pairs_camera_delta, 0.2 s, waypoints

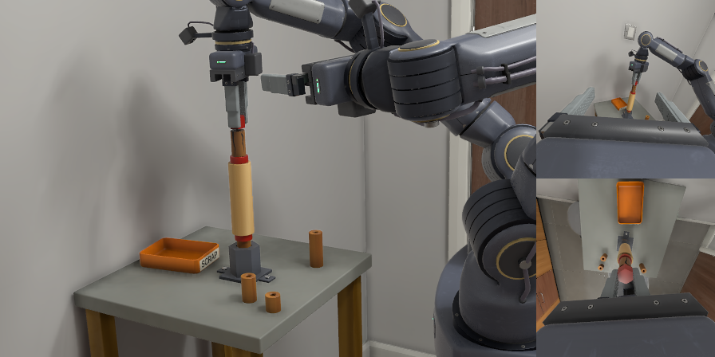R -53 -104 1395, 5 96 27, 33 -27 90, 24. L 54 -133 1020, -48 -14 86, 87 -23 45, 110. Base. Camera 563, -5 -96 -27

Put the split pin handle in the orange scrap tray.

R: position x=+0 y=-1 z=+0 rotation rx=-0.8 ry=-16.3 rz=-4.6 grip=-24 | L: position x=+0 y=+0 z=+0 rotation rx=+0.0 ry=+0.0 rz=+0.1 | base forward=+0 left=+0 turn_left=+0.0
